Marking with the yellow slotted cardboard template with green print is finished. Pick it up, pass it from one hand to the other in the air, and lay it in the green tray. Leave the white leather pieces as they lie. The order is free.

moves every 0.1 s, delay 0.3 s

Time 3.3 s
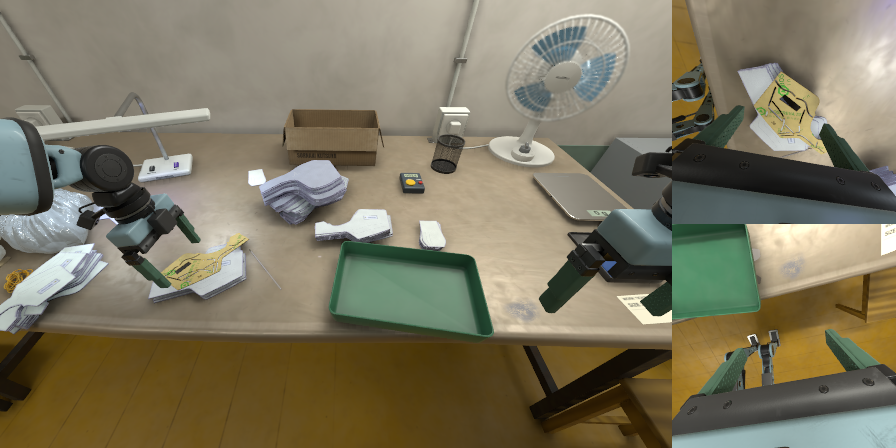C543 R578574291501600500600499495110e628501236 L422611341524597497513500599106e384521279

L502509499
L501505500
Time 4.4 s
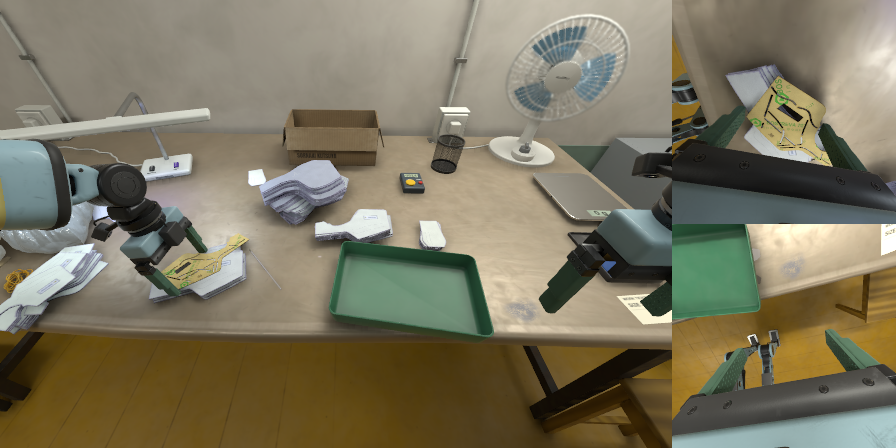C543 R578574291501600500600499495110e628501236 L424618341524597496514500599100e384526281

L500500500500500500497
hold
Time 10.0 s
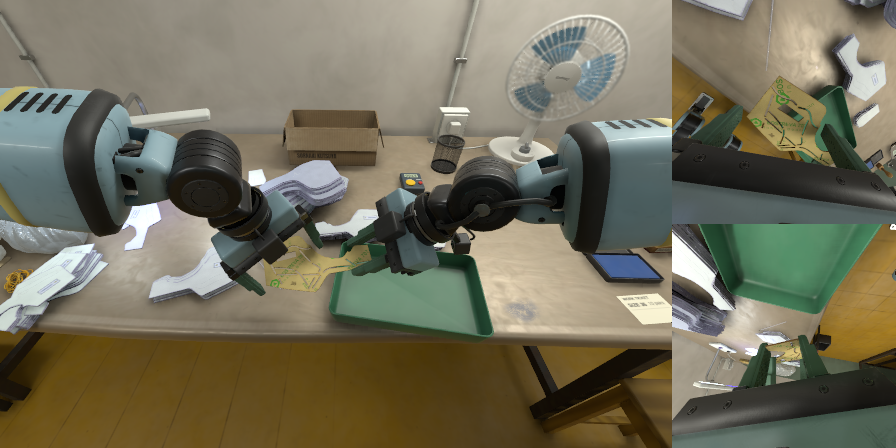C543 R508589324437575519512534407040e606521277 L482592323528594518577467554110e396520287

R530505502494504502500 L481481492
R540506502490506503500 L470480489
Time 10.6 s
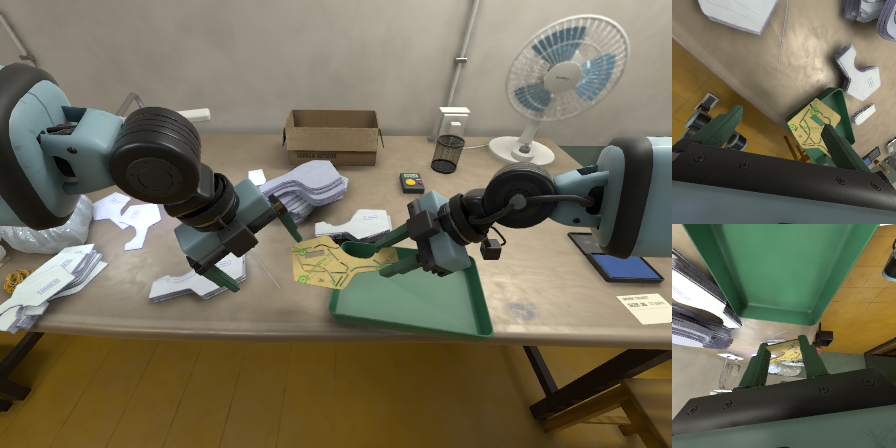C543 R522591324436575516503523403040e615526272 L471584319528594518577467554110e388517281

R538524502490507503500 L476495492
R531527502495504502500 L489498497
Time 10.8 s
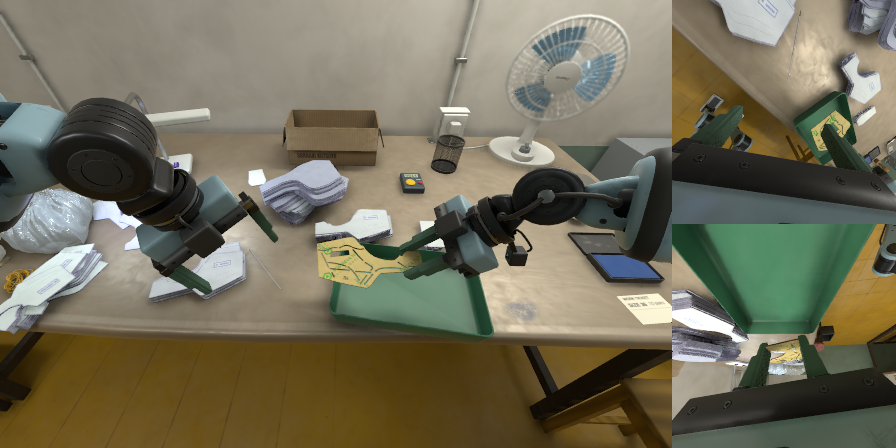C543 R533594325434574512497512401040e621531267 L463581317528594518577467554110e381518274

R522528501498501500500
R513528501
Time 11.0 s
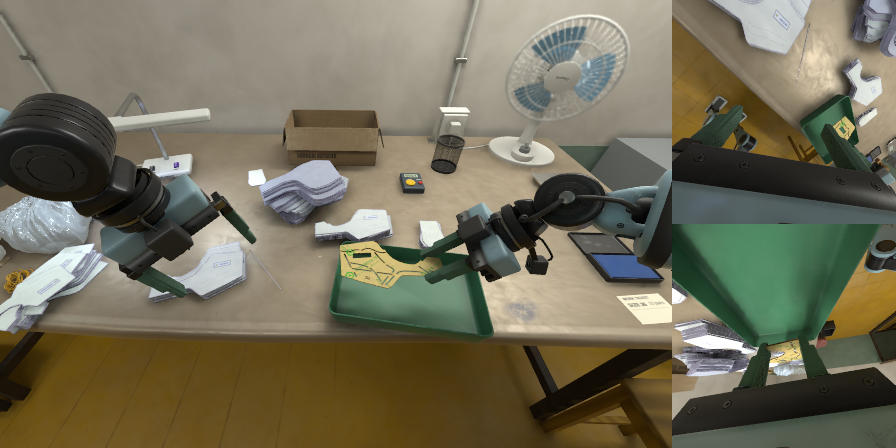C543 R543599325432573509490503401040e625535263 L456580315529594518577466554110e374519268

R506525501e497505504
R502522501e496501505
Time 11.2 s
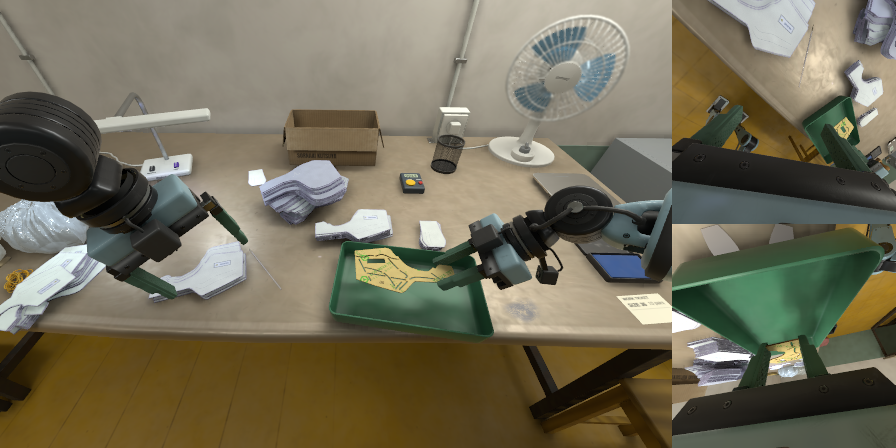C543 R549605325432572508488500401040e628539261 L454579314528594518577467554110e372520266

R500515501e496500505
Re499500501
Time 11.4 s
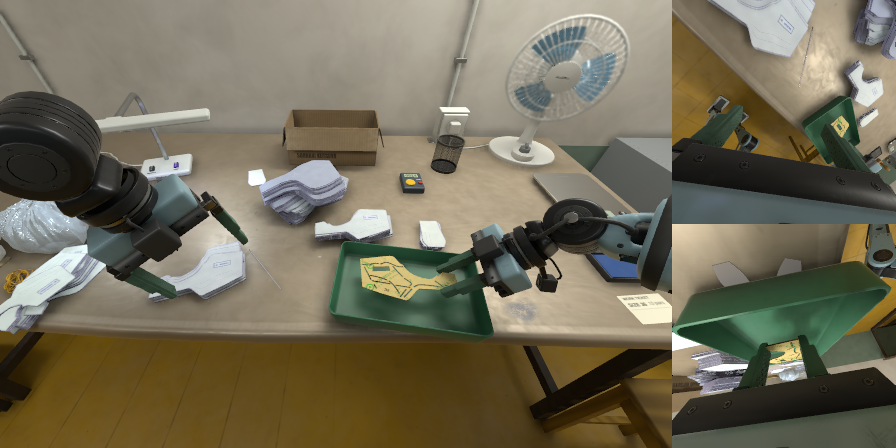C543 R551611325432573508488500401040e628541261 L454580314528594517577467554110e372519266

R500500500
hold
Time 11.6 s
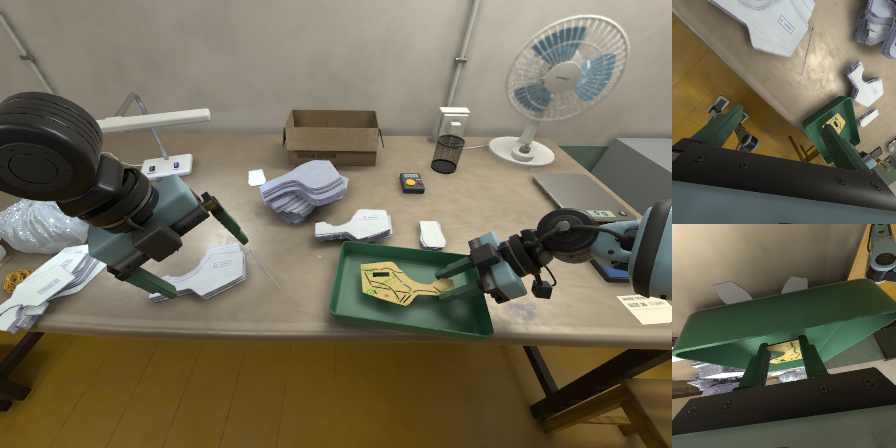C543 R551615325432573508489500401040e627542262 L454580314528594517577467554110e372519266

hold
R500504500
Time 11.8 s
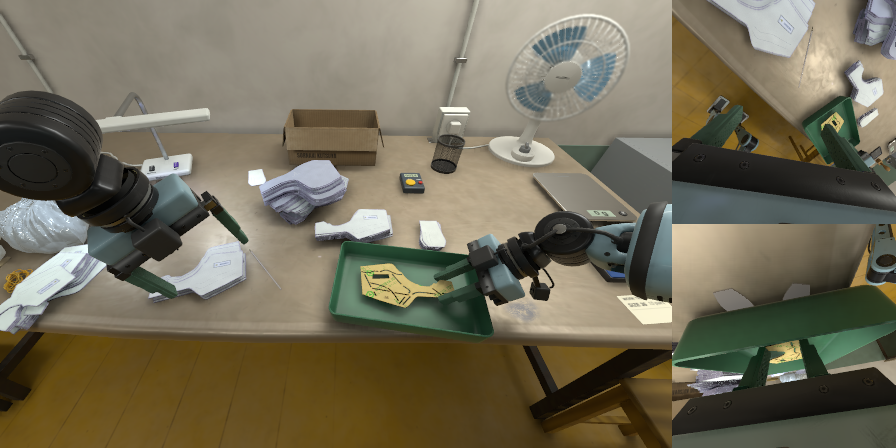C543 R551616325432573508489500401040e626542262 L454580314528594517577467554110e372520266

R500506500
R500505500
hold
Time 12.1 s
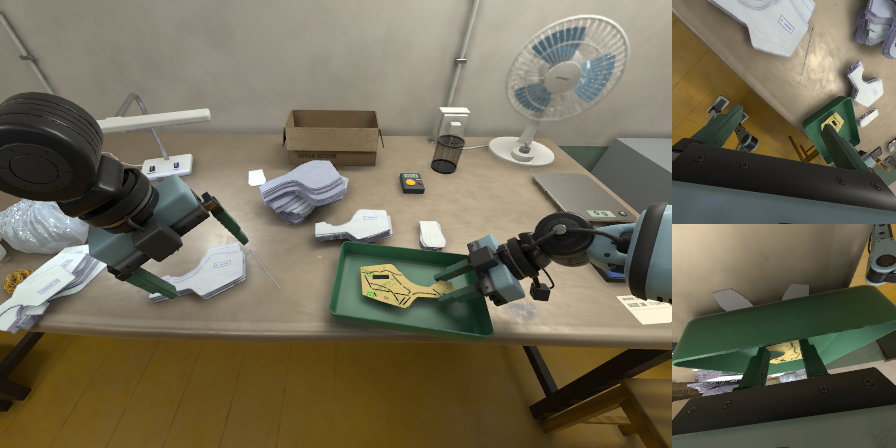C543 R551616325432573508489500401040e626542262 L454580314528594517577467554110e372519266

hold
hold
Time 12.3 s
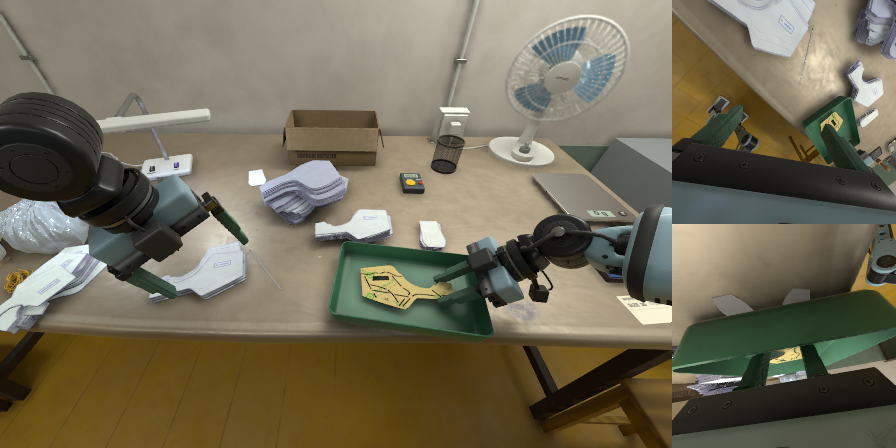C543 R551618325432573508488500401040e626543263 L454580314528594517577467554110e372519266

R500500500500500500514
hold
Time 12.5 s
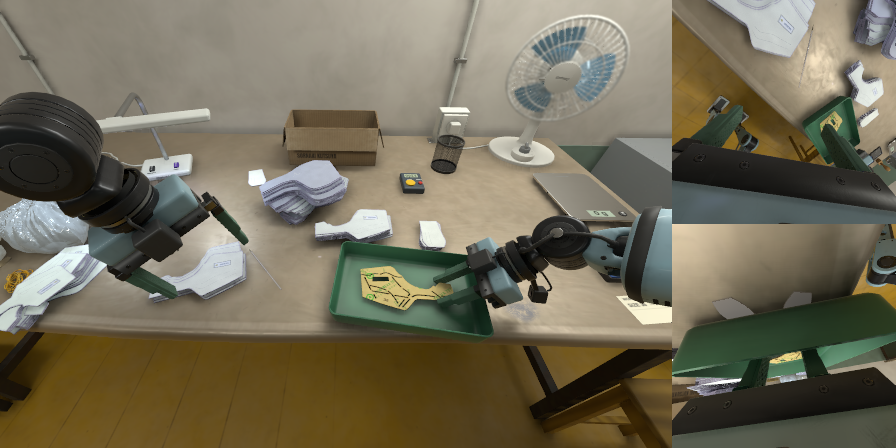C543 R551618325432573508488500401040e626543263 L454580314528594517577467554110e372519266

hold
hold
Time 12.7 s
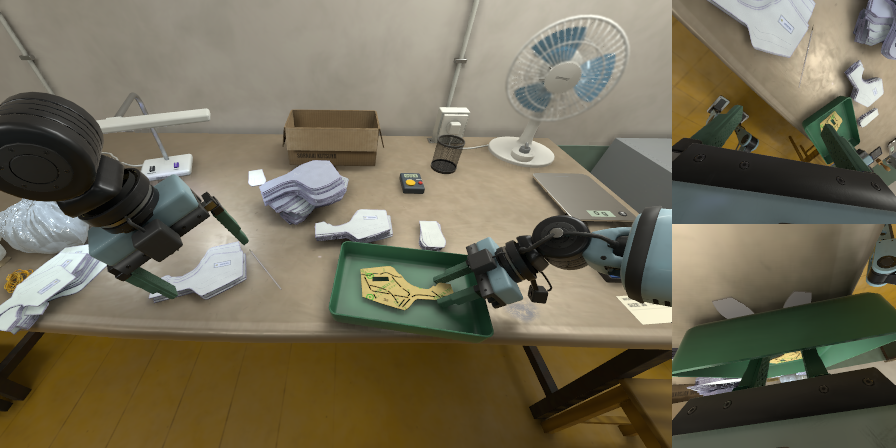C543 R551618325432573508488500401041e626543263 L454580314528594517577467554110e372519266

R500494500
R500484500
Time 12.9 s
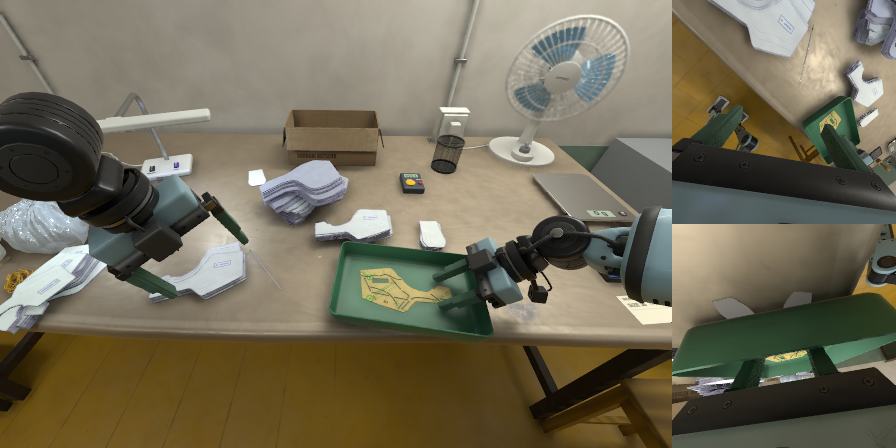C543 R551618325432573508488500401054e626543263 L454580314528594517577467554110e372519266

R501474498
R504467495
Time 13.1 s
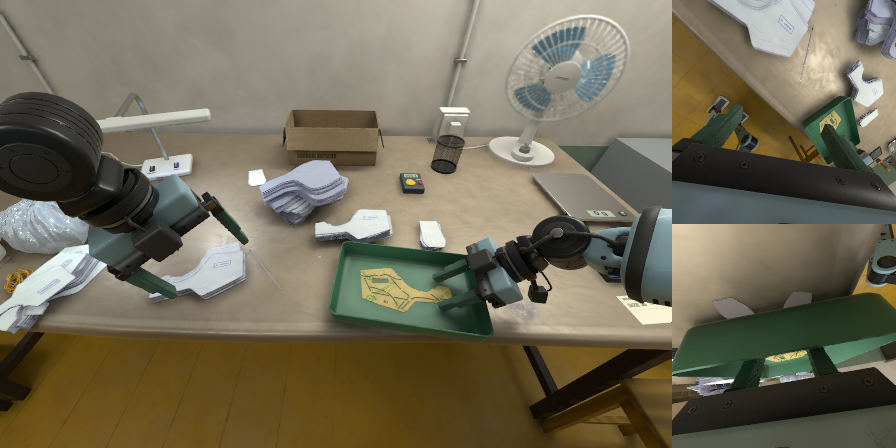C543 R551618325432573508488500401054e626543263 L454580314528594517577467554110e372519266

R507464492
R510464488
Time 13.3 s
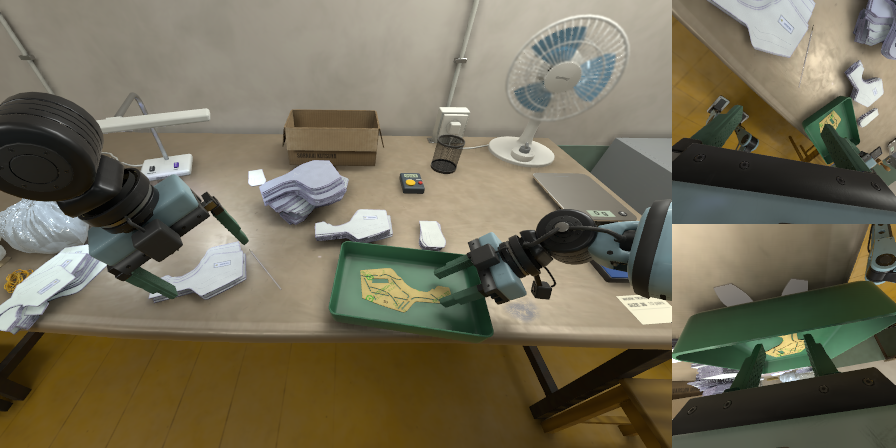C543 R551613325432573508488500401054e627541262 L454580314528594517577467554110e372519266

R512468486
R513473485
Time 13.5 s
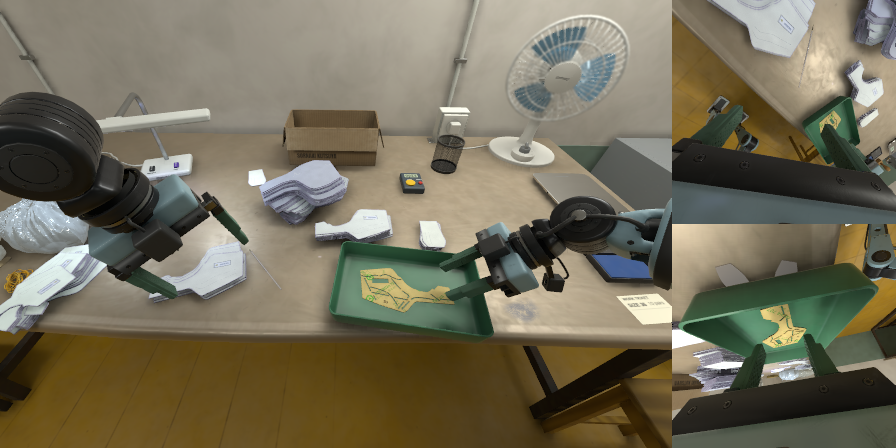C543 R553606324432573508488500401054e628538260 L454580314528594517577467554110e372519266

R510482489
R504492495
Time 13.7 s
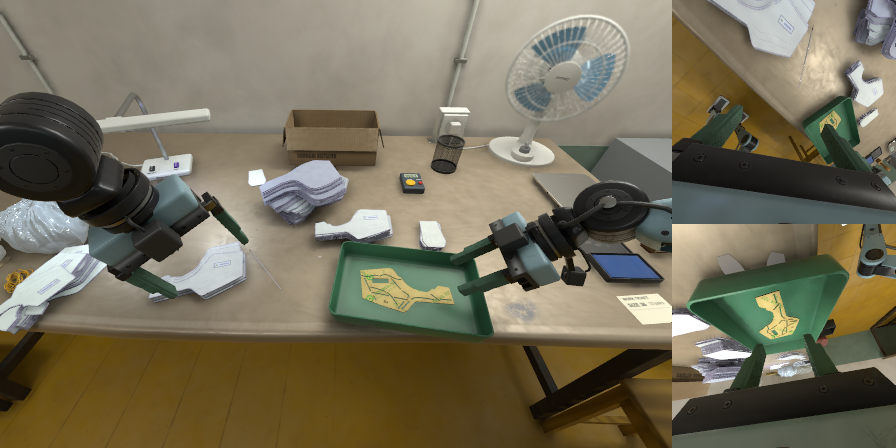C543 R555598321432573508488500401054e631534256 L454580314528594517577467554110e372519266

hold
hold
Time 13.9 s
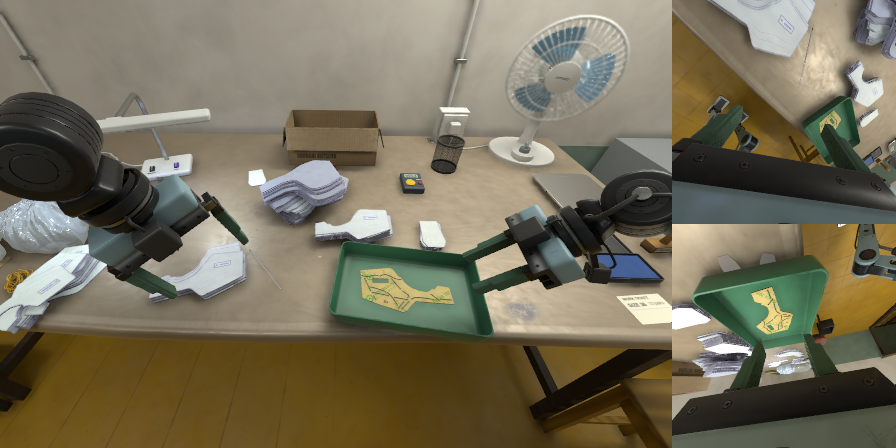C543 R557593318432573508488500401054e633532251 L454580314528594517577467554110e372520266

hold
hold
